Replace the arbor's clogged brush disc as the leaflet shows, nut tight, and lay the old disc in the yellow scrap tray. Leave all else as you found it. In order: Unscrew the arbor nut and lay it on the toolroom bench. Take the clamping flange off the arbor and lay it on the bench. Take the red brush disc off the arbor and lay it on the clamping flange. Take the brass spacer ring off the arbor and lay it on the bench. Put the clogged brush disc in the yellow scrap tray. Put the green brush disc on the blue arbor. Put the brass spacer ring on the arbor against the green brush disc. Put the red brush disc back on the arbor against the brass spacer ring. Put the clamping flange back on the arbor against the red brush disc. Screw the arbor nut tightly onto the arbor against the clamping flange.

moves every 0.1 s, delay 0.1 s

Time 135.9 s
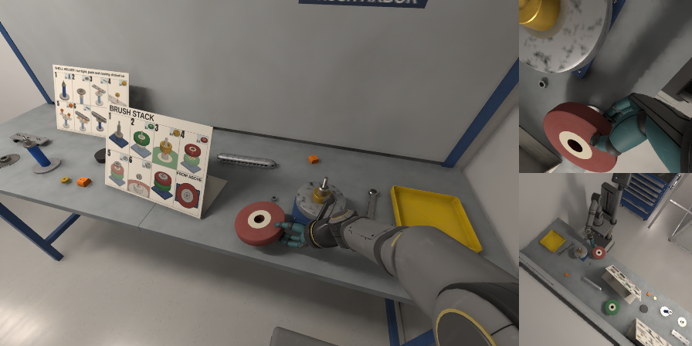C543 R513639340417524551522597490022t513522604i518557605m503558605e546549258 E516543

R501512500
R501508500
hold
hold
hold
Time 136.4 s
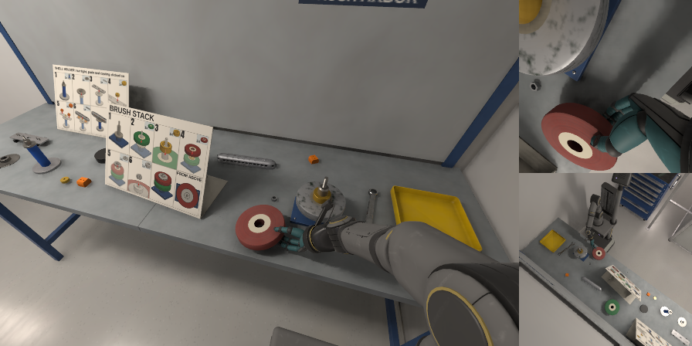C543 R513643340417524551522597490022t512523604i519557605m503558605e546550262 E516543

R500499500499500500500t502519494i499488497m500493498
R500500500t500506498i500496499m500498499
R500501500498500499500t500499500i500501500m500501500
R500501501498500498500t500499500i500501500m500501500
R500503501497500497500t500499500i500502500m500502500
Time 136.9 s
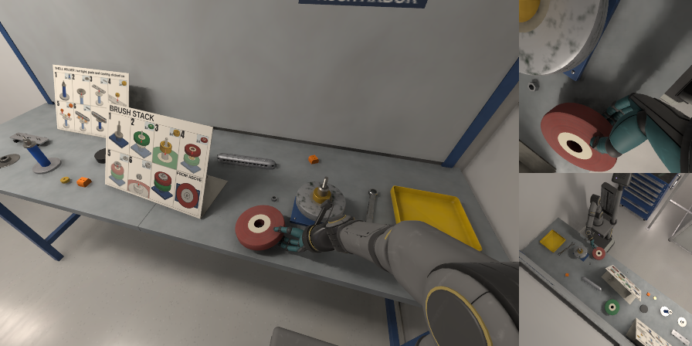C543 R513644340418526551523597488025t512521604i519559605m503559605e546550262 E516543

R499504501496500496500t500498500i500502500m500502500
R501505500496501496500t500493500i500505500m500506500
R505504498496501496500t500491500i500510500m500508500
R513503493i499510500
R521501488i499508500
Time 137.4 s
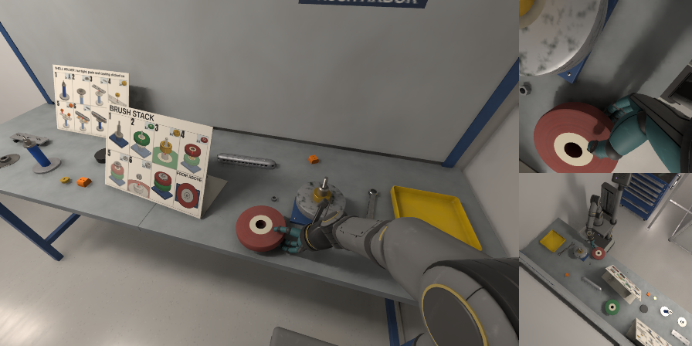C543 R513646340420533550529594483041t512514604i519567605m503567605e546550263 E516543

R528498485501498498500i499501500
R533494487504495496500i500497500m500499500
R537486493509489491500i500496500m500499500
R542479499515483486500
R544474503519479482500
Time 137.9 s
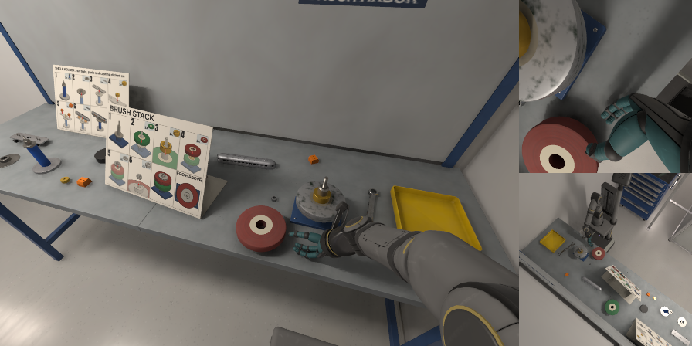C543 R526643335419536545536593491044t512511604i518569605m503568605e547549257 E516543

R545472504520478481500
R545471504520478481500
R545471504520478481500
R544472504520478481500
R542473506521478480500
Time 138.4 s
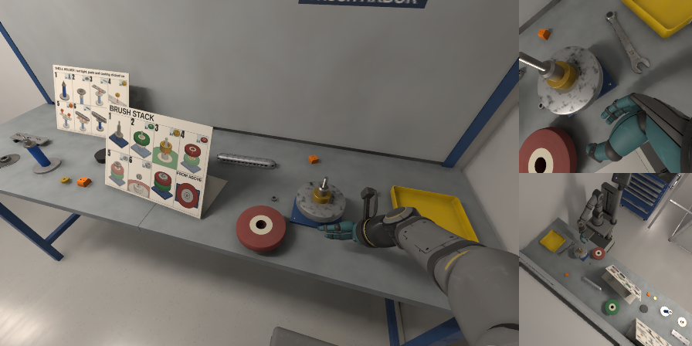C543 R545631336418548531556576533044t512511604i518568605m503568605e546549249 E516543

R536476510521478481500
R528479517521477481500
R518483525520477481500
R509487533520478480500
R499491541521478481500
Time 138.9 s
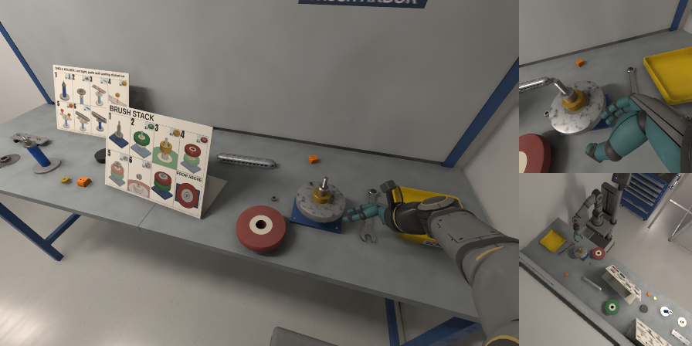C543 R558622342425563521556543571044t512511604i518568605m503568605e547549249 E516543

R492494547521478481500
R488495550521478481500
R487496548520479482500
R491498534514486488500
R495499518508493494500
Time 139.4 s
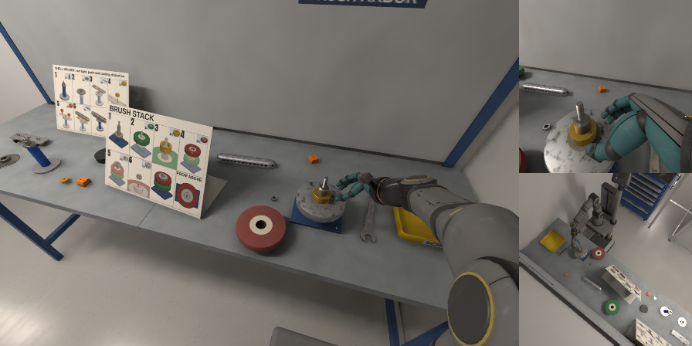C543 R555620362439577519535505594044t512511604i518568605m503568605e550550261 E516543

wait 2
R501500499500500500500
R501500500
hold
R500500500t500497500i500502500m500503500
R498503501499500499500t500492500i500508500m500509500
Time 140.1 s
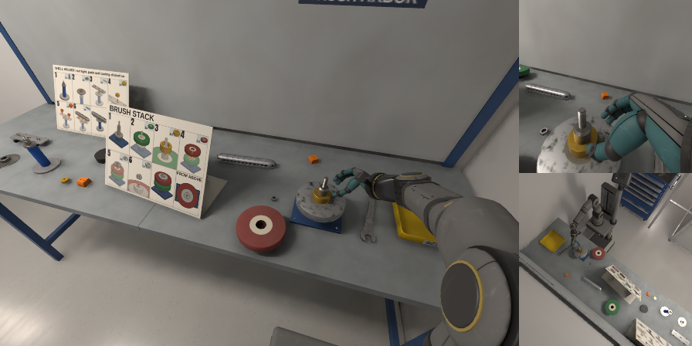C543 R555620364440578520532500595044t512511604i518568605m503568605e551551264 E516543

R495506501499500497500t500488500i500512500m500513500
R492510502499500496500m500510500
R491512502499500496500
R490514503
R489515504
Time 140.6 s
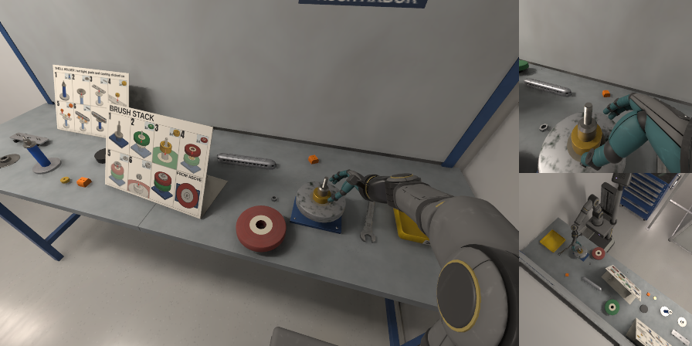C543 R552624365444580519532500595069t512499604i518580605m503581605e550551265 E516543

R488516505
R488515505
R492511503
hold
hold
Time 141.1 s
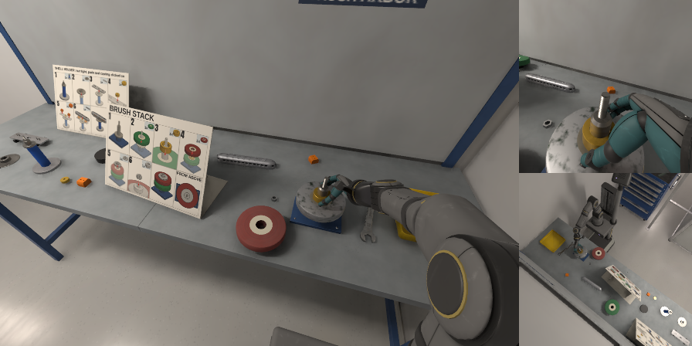C543 R547630367444581519531500595069t512499604i518580605m503581605e550552268 E516543

R500500500
hold
Rt500505500i500497500m500497500
R501500500500500501500t500510500i500491500m500492500
Rt500514500i500488500m500488500
R501500500501500502500t500512500i500488500m500488500
R501500500501500502500t500505500i500495500m500495500
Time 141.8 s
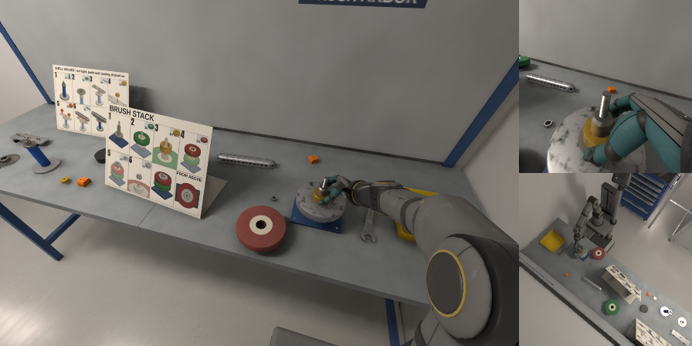C543 R547630367444580519532500595053t512507604i518572605m503573605e550552268 E516543

R501500500501500502500t500499500i500499500m500500499
R501500500500500502500t501506500i500496500m500499500
R500500500500500502500t501513499i500492499m500496499
R501499500501500502500t501518498i500489499m500494499
R501495500
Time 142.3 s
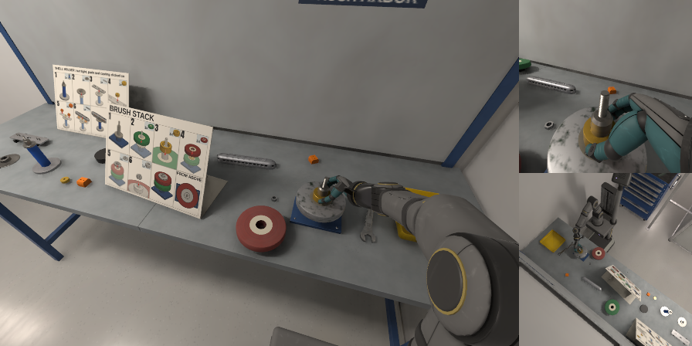C543 R547630367441579519532500595046t513511604i518569605m503569605e551552269 E516543

R501488500t501517497i499488498m500494499
R501473500
R500459500
R501447500i500489499
R501445500
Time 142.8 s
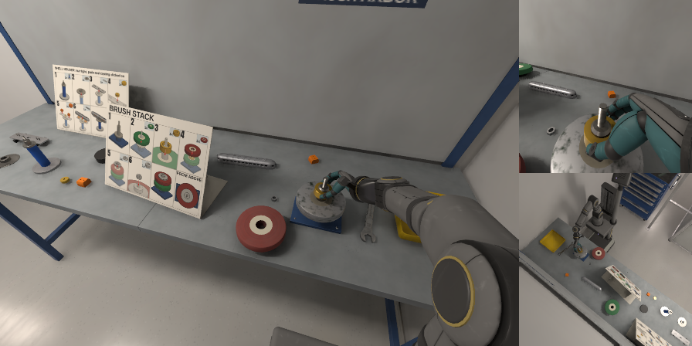C543 R547623367441578520531499595044t512511604i518568605m503568605e550551265 E516543

R501452500
R501463496
R504477479499498501500
R508487459499496501500
R510496445500495500500
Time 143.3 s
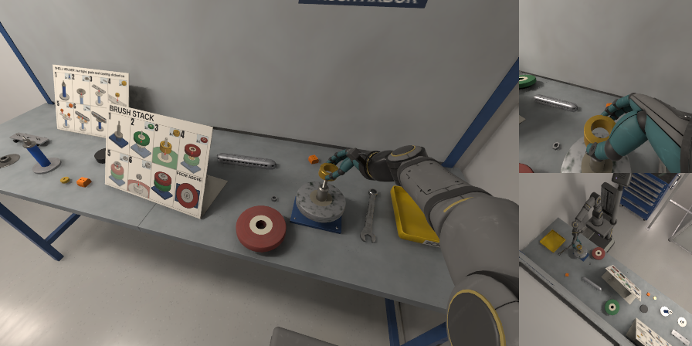C543 R547605365440578520531500595044t512512604i518568605m503568605e548549257 E516543

R510503444500494500500
R509515451500494500500
R507527461499493500500
R505542471500493500500
R504552479500494500500
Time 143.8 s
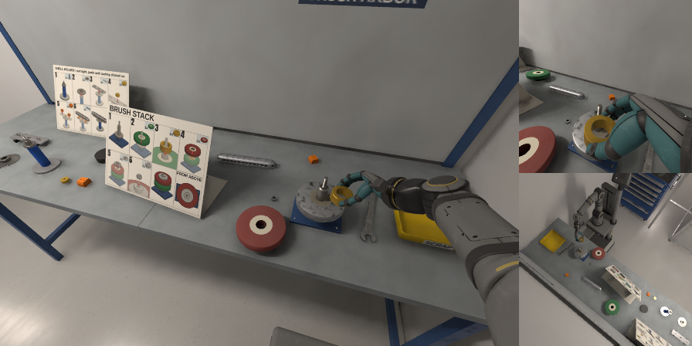C543 R551607343439578515524500597044t512512604i518568605m503568605e545549242 E516543

R504559483500494500500
R504561485499494500500
R504562486499494500500
R503561487499495500500
R503553489500496500500
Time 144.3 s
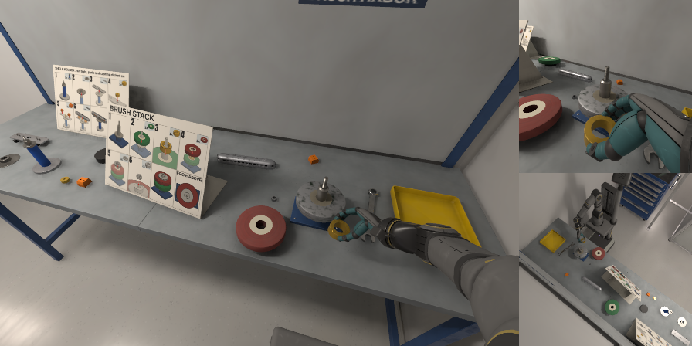C543 R552632335437577509514500599044t512512604i518568605m503568605e549549252 E516543

R502543492
R501531496500498499500
R501524499
R501514500
hold
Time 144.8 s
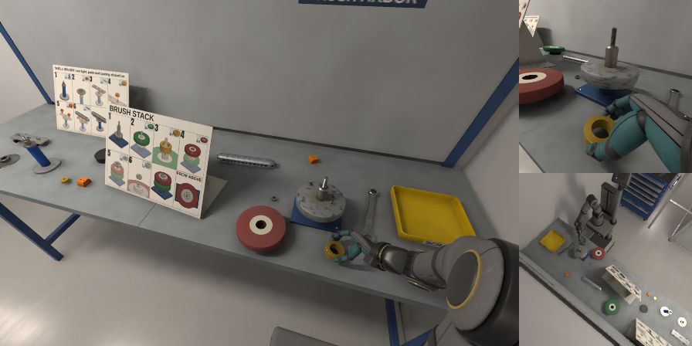C543 R552651332437578506510500600044t512512604i518568605m503568605e554553268 E516543

hold
R500500500
hold
Rt501513499i499491499m501495500
R500500500500501501500t500504500i500497500m500498500
R500500500500502501500t500499500i500501500m500501500
Rt500499500i500501500
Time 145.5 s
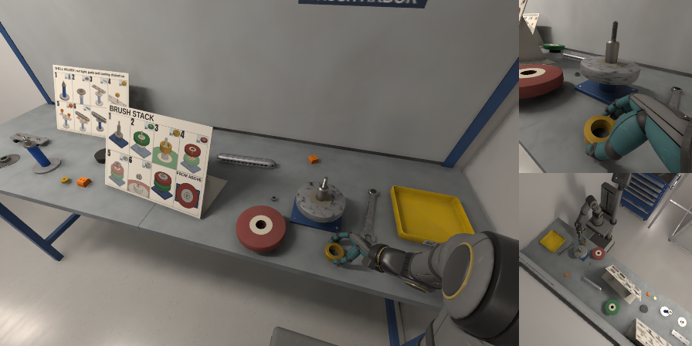C543 R552652332438578506510500599045t512511605i518568605m503569605e554553268 E516543

R500500500500502500500t500499500i500502500m500502500
R500500500500502500500t500498500i500502500m500502500
R502498500500503500500t500494500i500506500m500506500
R510489499t500489500i500510500m500511500
R518479498499503501500i499509500m500508500
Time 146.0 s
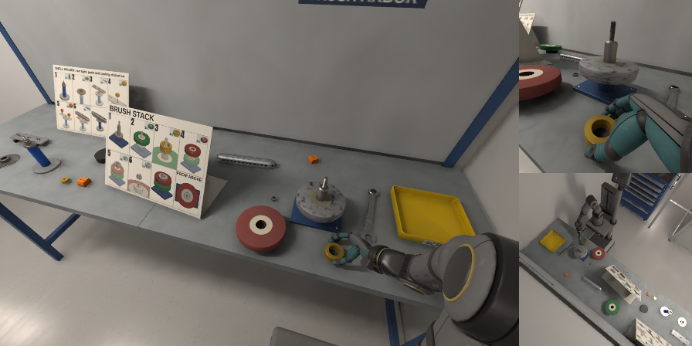C543 R552652331437578508513500599052t512508605i519572606m503572605e554552268 E516543

R520474499496507506500
R516478501492513511500
R510484503488519516500
R506488504486523519500
R503491504485526521500
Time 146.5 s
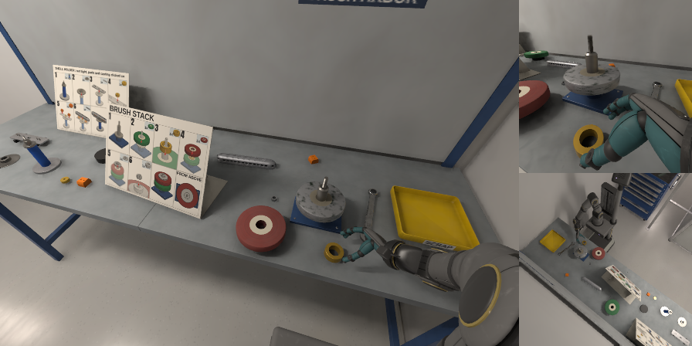C543 R559643332429570513529513595070t512498605i518581606m503580605e553550260 E516543

R502492504484527522500
R502493504484527522500
R502493504484527522500
R501494505484527522500
R501495506484527522500
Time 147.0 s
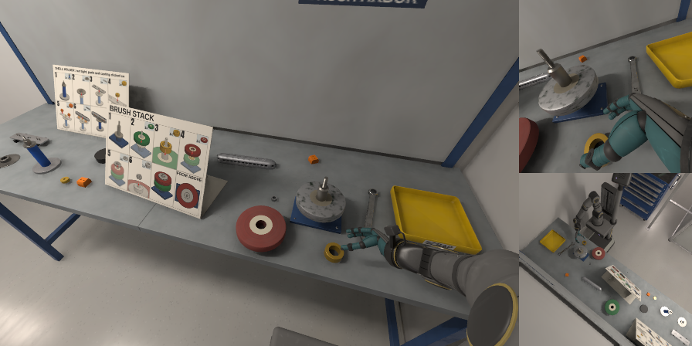C543 R559639334419551528552543574070t512498604i518581606m503580605e551550257 E516543

R500496506484526522500
R501497507485527522500
R501499507485527522500
R501500508484527522500
R500501509484526523500
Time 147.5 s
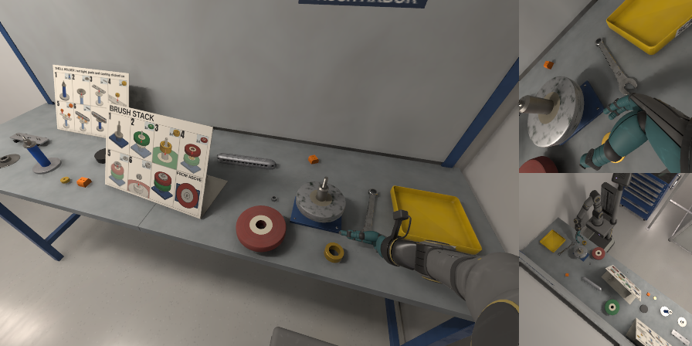C543 R559637337422532553554577534070t512498605i518581606m503580605e550549254 E516543

R500501509484527522500
R500502510484527522500
R500502510484527522500
R499502510484527522500
R499501510485525521500
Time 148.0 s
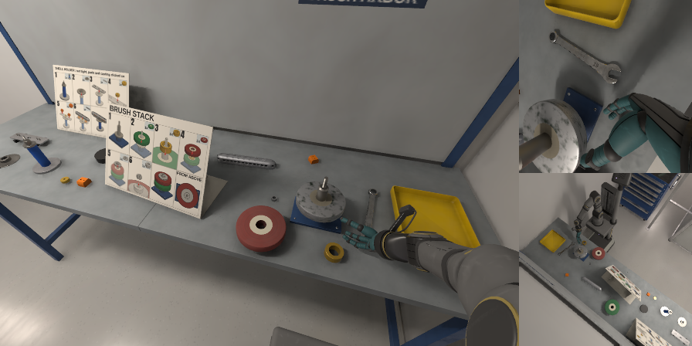C543 R560637342436524573534594498070t512498605i518581606m503580605e550549256 E516543

R499501506489518515500
hold
R501500501
hold
hold
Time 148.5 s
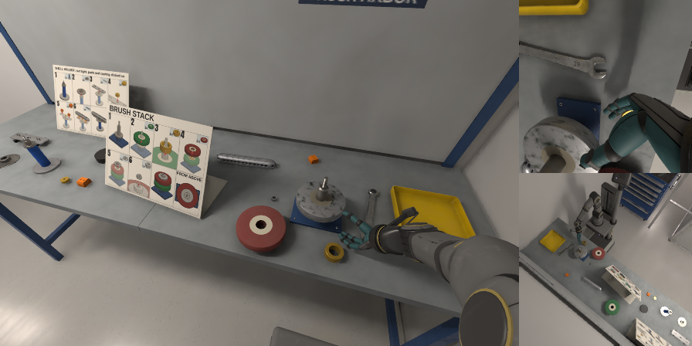C543 R560638344450524583512597479070t512498604i518581606m503580605e550549257 E516543

R500500502t500505500i500496500m501494500
R499499505t500511500i500490500m501489500
R498499507t500512500i500489500m500489500
R497499507t500504500i500491500m500495500
R496500508t500504500i500496500m500497500
R495500509t500502500i500500499
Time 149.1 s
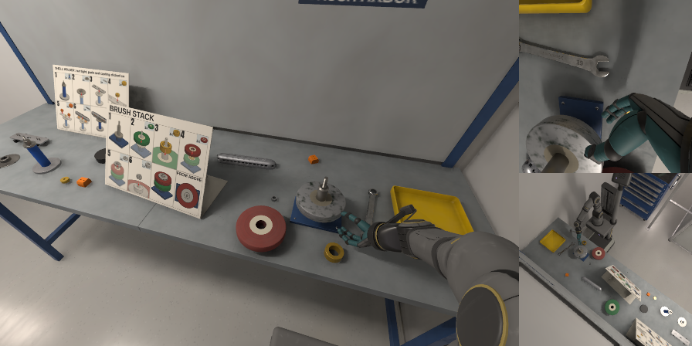C543 R559638346450524583512597479048t512509605i518570606m503569605e550550258 E516543

R493500513t501508499i500497499m500496499
R491500516t500499500i500499500m500499500
R490499519t500499500
R490500518t500498500
R493499513
